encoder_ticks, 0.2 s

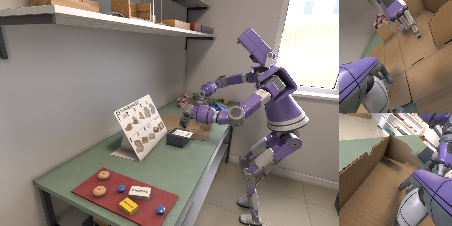R joints 99 34 -96 83 109 -46 -56, 502 -40 812, 0 1 -100, -1 100 1, 76, tips 15 -16 121, 15 107 123, 6 44 74, -10 40 66. L joints 74 35 -46 67 86 -64 -68, 596 174 817, 15 -4 -99, -24 97 -7, 33, tips 16 -13 113, 16 -78 109, 6 -44 74, -10 -40 66. Torso joints 424. Base. Camera 431 1452 1410, 20 -92 -34, -98 -22 2
3172,2432,952,2987,3283,1523,1412,76,15,-16,121,15,107,123,6,44,74,-10,40,66,2890,2446,1529,2812,3032,1322,1273,33,16,-13,113,16,-78,109,6,-44,74,-10,-40,66,424,0,0,2048

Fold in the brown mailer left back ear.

3151,2424,952,2961,3289,1525,1383,61,9,-7,122,16,91,127,6,44,74,-10,40,65,2905,2426,1528,2771,3030,1321,1242,30,16,-15,107,16,-78,108,6,-44,75,-10,-40,66,423,0,0,2048
